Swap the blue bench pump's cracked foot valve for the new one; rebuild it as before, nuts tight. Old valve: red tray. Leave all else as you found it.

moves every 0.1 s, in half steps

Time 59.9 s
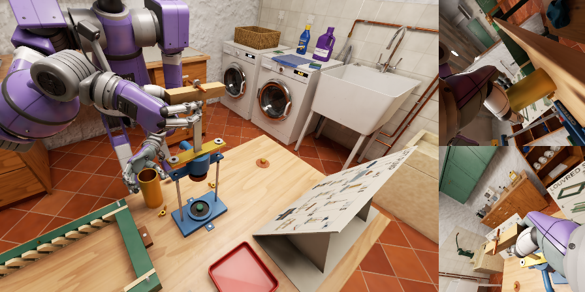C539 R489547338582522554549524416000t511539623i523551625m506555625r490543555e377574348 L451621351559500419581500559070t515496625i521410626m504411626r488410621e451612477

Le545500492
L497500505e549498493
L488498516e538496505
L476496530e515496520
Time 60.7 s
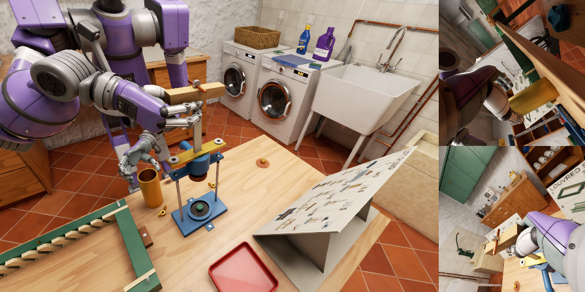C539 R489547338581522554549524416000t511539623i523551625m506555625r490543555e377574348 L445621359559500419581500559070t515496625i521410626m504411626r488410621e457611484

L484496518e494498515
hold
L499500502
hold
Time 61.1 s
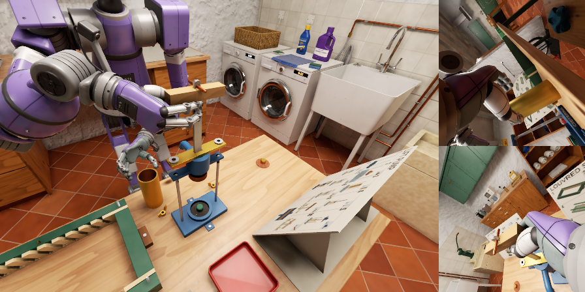C539 R489547338582522554549524416000t512539623i523551625m506555625r490543555e377574348 L442620362559500419581500559070t515496625i521410626m504411626r488410621e457611486

hold
L526496511508500506500t500498500i500502500m500503500r500504500e537494507
L555492522516500512500t500492500i500508500m500509500r500510500e585486509
L585488526526500519500t500489500i500511500m500512500r500512500
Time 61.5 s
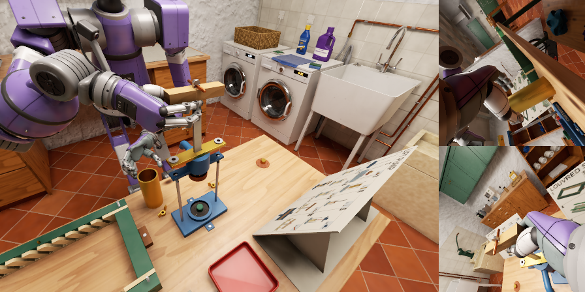C539 R489547338582522554549524416000t512539623i523551625m506555625r490543555e377574348 L448620364559507419581500559064t515493625i521414626m504415626r488415621e464610487

L600490522534500524500t500490500i500511500m500512500r500512500
L595494501539500528500t500490500i500512500m500512500r500511500
L577498478541500532500t500490500i500506500m500506500r500505500
L567500457544500534500t500492500i500506500m500504500r500504500
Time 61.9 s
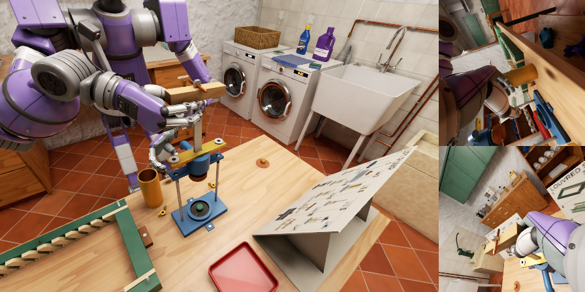C539 R490547338582522554549524416000t511539623i523551625m506555625r490543555e377574348 L466620365555537425581500559036t515480625i521428626m504429626r488429621e494599480

L567504444547500534500t500497499i500504499m500503499
L564508440546500532500t500499500i500502500m500502500r500501500
L561510438541500532500t500499500i500501500r500501500
L561520431528500522500
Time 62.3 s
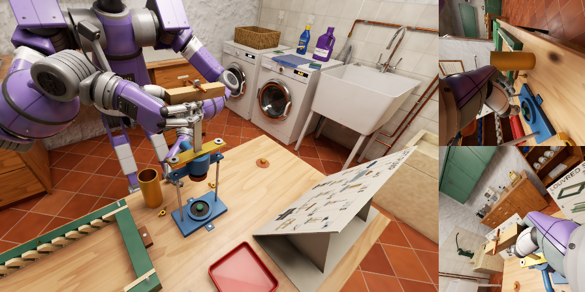C539 R489547338582522554549524416000t512539623i523551625m506555625r490543555e377574348 L480623354543569442581499559030t515476625i521431625m504432626r488430621e511584461

L557530427512500511500
L545536441
L529534459
L513534482
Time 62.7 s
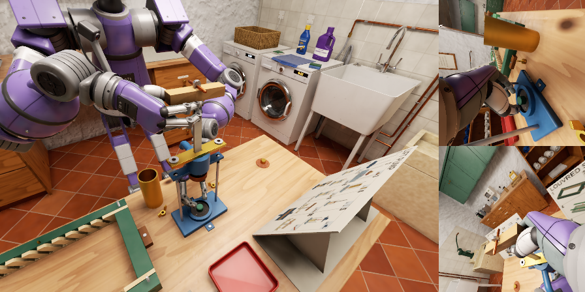C539 R489547338582522554549524416000t512539623i523551625m506555625r490543555e377574348 L489630341540574446581500559029t515475625i521431625m504432626r488431621e512579450

L506534492
L501522498
hold
hold
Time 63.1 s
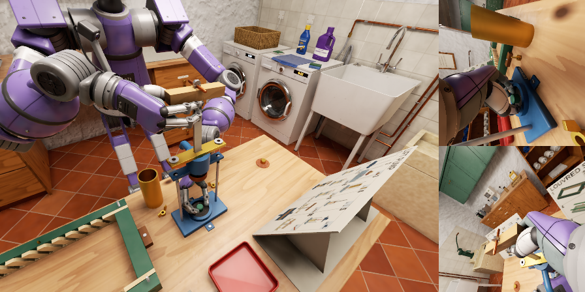C539 R489547338582522554549524416000t511539623i523551625m506555625r490543555e377574348 L490635340540574446581500559029t515475625i521431625m504432626r488431621e511580448

hold
L499500502t500495500i500505500m500506500r500504500
hold
Lt500495500i500505500m500506500r500504500
Lt500495500i500506500m500506500r500504500
